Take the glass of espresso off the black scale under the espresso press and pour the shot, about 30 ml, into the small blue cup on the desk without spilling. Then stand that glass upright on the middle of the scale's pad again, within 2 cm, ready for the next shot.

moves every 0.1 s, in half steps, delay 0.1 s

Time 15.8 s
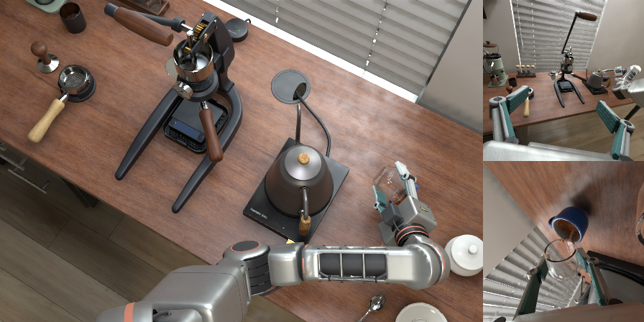C567 R579816370495554584442567454065e501803319 L366754347574530561562507422144e256777270

hold
hold
hold
R500500500498498496500
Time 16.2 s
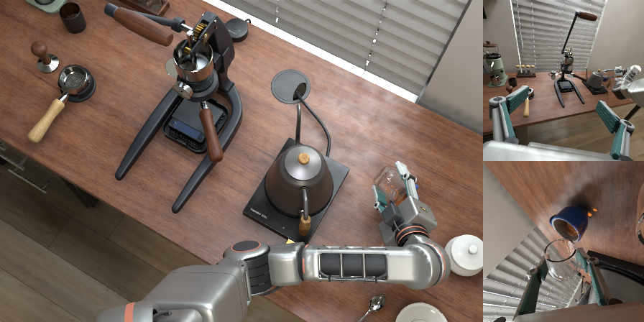C567 R579816370496554584442567454065e501803319 L366754347574530561562507422144e256777270

R497498501494496491500
R494494501487494483500
R493490500483492475500
R492482502477490469500
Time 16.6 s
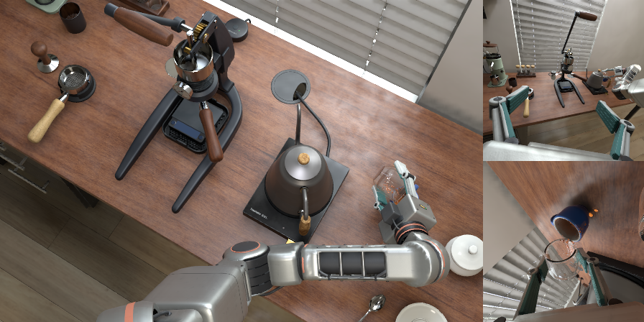C567 R579815370497557582446568451065e501803318 L366754347574530561562507422144e256777270

R491472504476488464500
R481458512478488460500e485508502
R467444522483488459500e472510506
R448430538490490456500e458514507
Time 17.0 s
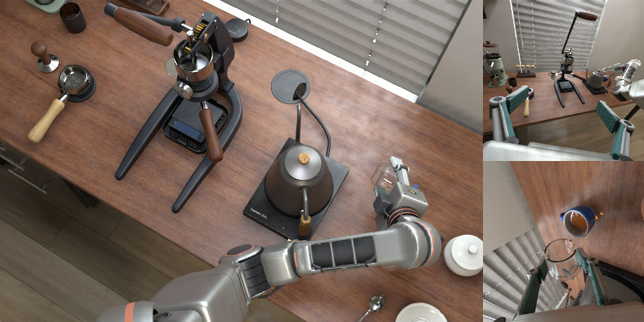C567 R576810371506569573467570437065e498805318 L367754347574530561562507422144e256778271

R432418552495490455500
R420412561498488454500
R413410564500488455500
R410412562500486455500e463516496
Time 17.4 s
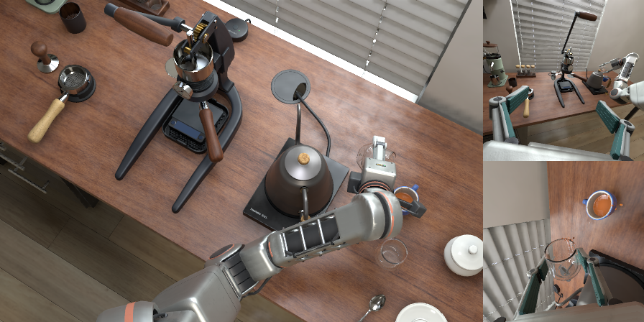C567 R565796380521568571491573432065e490809317 L366754347574530561562507422144e256777271

R406416557501488453500e468516492
R399422553500488455500
R392428546498488454500
R382440538497488456500
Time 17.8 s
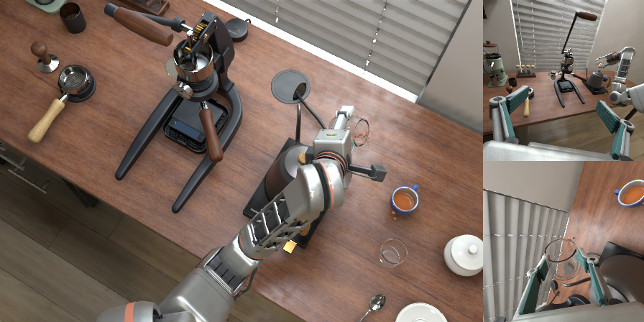C567 R548781390534560572516572432065e485811316 L366754347574530561562507422144e256778271

R374454528496488457500
R368468519494490461500
R364482510491490461500
R363492497489492465500
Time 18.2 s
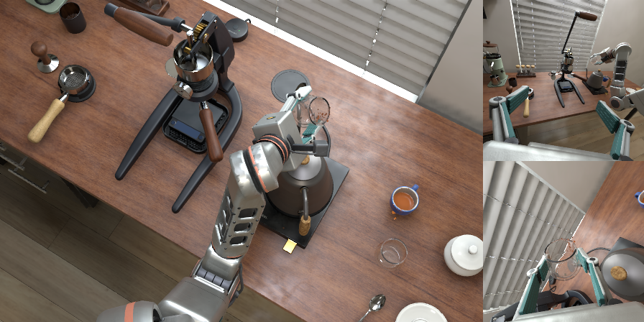C567 R526773394545552572538562431065e481815312 L366754347574530561562507422144e256778271

R364502488490492468500
R363508481490492470500
R364516477489494472500
R366522473489494472500
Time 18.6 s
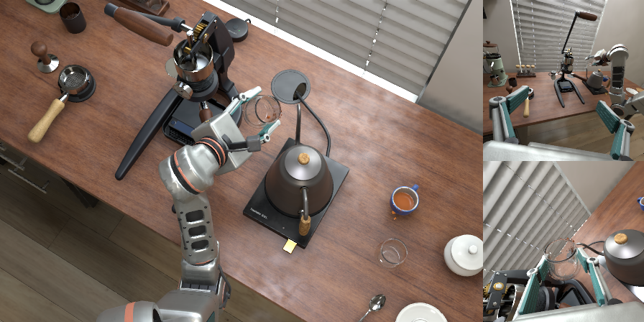C567 R502774392552547572553549430065e474818307 L366754347574530561562507422144e256777271

R368528474486492473500
R371538481485490472500
R374550490482490472500
R380566503482490472500
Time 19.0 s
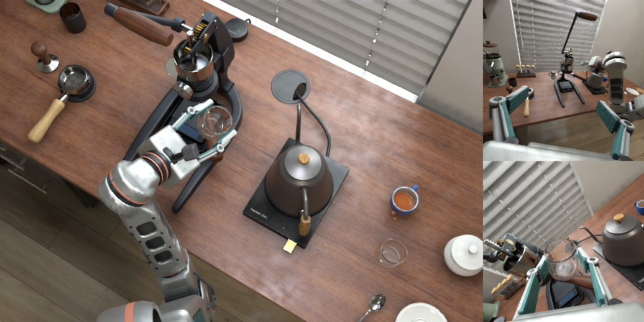C567 R482778388556543571562536430065e469821303 L366754347574530561562507422144e256777271

R387578515482490472500
R403592527483490475500
R418604536483492478500
R440612547484496483500
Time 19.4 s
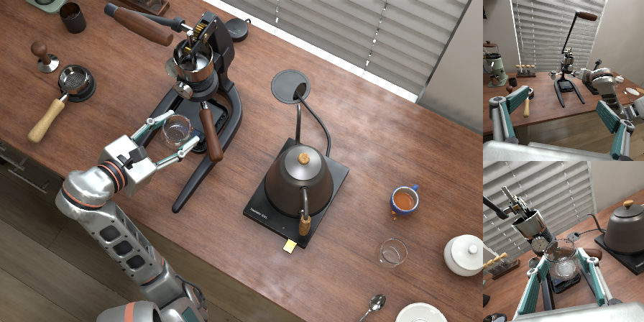C567 R460792390560540569570515430065e465822299 L366754347574530561562507422144e256777271

R460616557487498487500
R487612567489500491500
R515604575490502494500
R541574578e539480543
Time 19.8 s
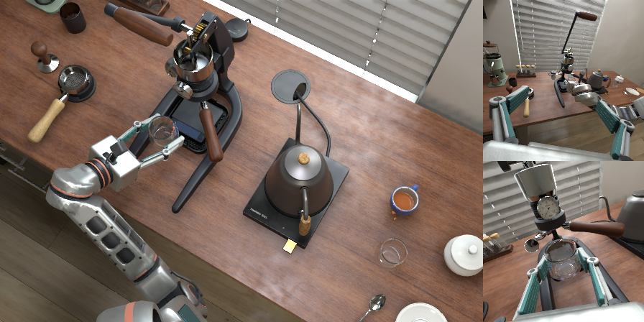C567 R453812400564539566571503430065e466821302 L366754347574530561562507422144e256777271

R558544576496500500500
R562518567
R557508556
R547504546
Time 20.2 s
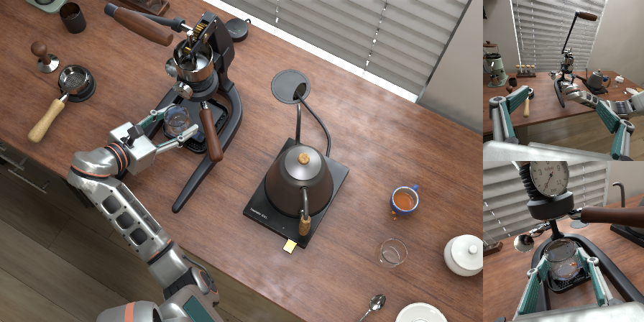C567 R462820413565540565571500429065e473817309 L366754347574530561562507422144e255778271

R538504538
R531504529500500500500
R522506521
R515510514
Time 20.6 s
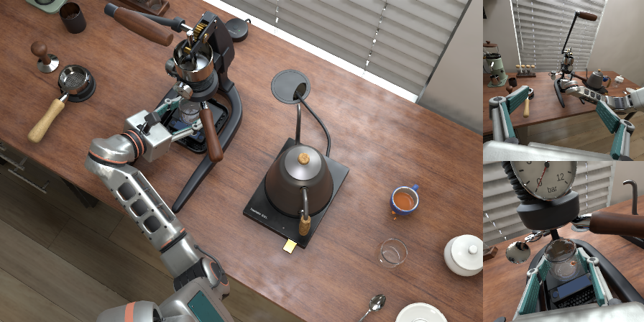C567 R468821419564541565571500429065e476815312 L366754347574530561562507422144e255778271

R507512507
R502510504
hold
hold
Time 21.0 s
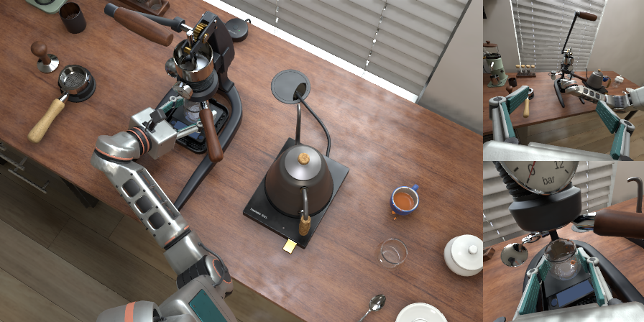C567 R470823421564541565571500429065e478815313 L366754347574530561562507422144e256778271

hold
R500504500500500500539
hold
hold
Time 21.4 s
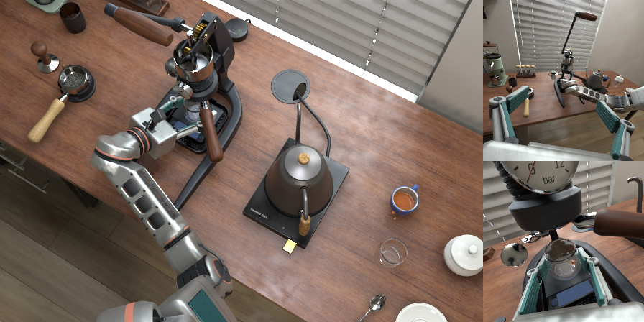C567 R470823421564541565571500429065e478814313 L366754347574530561562507422144e256778271

hold
R500498500
hold
R493498493
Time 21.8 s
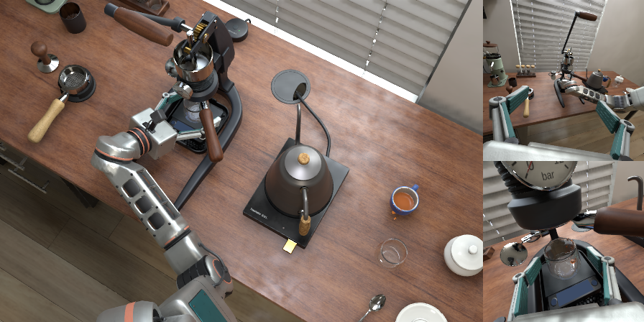C567 R470823421564541565571500430104e478815313 L366754347574530561562507422144e256778271

R479496477
R456492456499500502500
R436486437495500504500
R421474423493500507500
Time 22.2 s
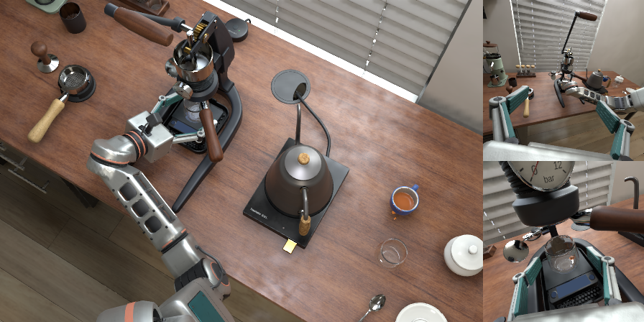C567 R466822416564541565571500430104e474817309 L366754347574530561562507422144e255778271

R410464413489502510500
R414456416488502511500
R421454423485502512500
R439460439488502511500
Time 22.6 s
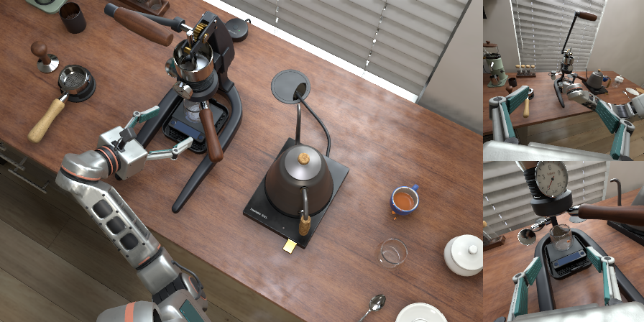C567 R451816401561549562571501430104e458820302 L366754347574530561562507422144e256778271

R458470457490502508500
R477482476494500506500
R490492489496500502500
R497496498
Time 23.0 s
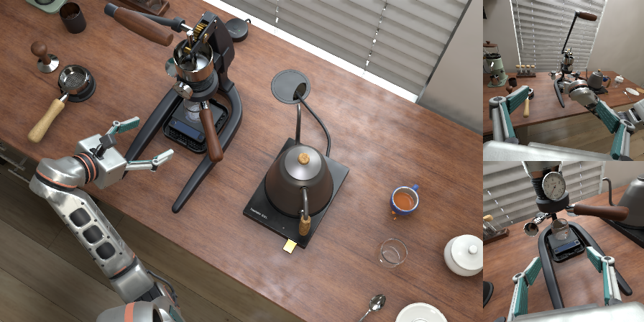C567 R444811394558556559571500430104e449820300 L366754347574530561562507422144e255778271

hold
hold
R500500500
hold
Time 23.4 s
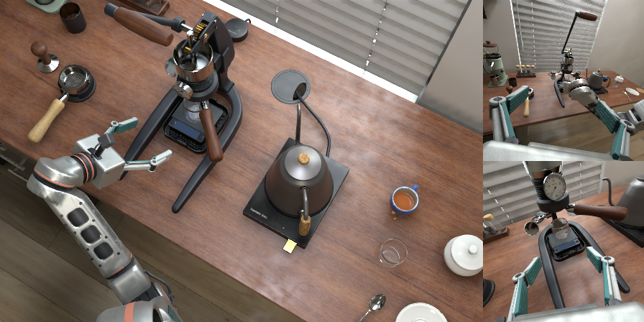C567 R444811394558556559571500429104e449820300 L366754347574530561562507422144e255778271

hold
hold
hold
hold
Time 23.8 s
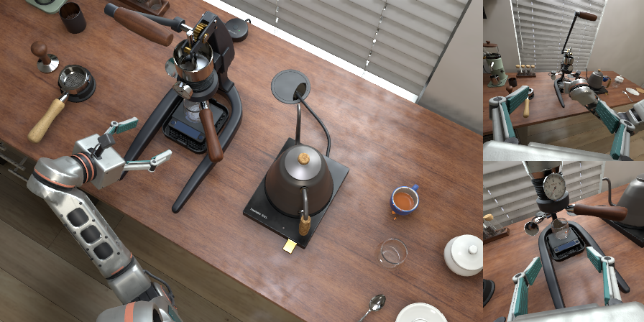C567 R444811394558556559571500429104e449820300 L366754347574530561562507422144e256778271

hold
hold
hold
hold
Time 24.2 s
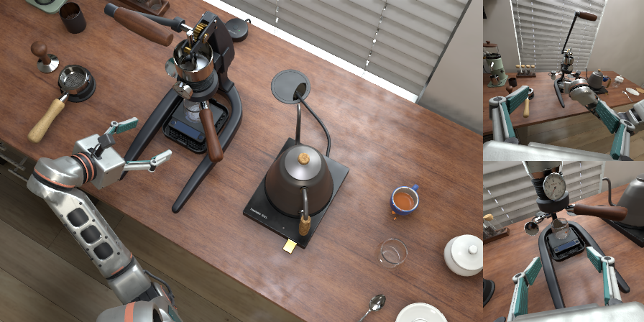C567 R444811394558556559571500429104e449820300 L366754347574530561562507422144e256778271

hold
hold
hold
hold
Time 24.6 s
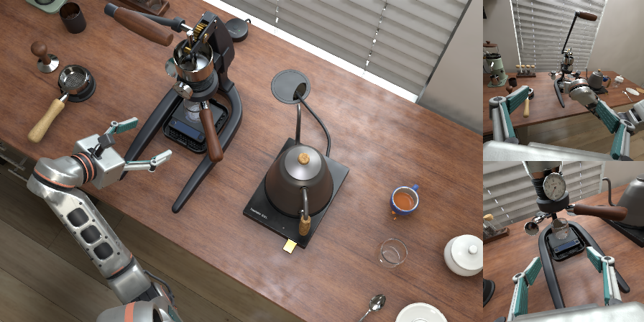C567 R444811394558556559571500429104e449820300 L366754347574530561562507422144e256778271

done
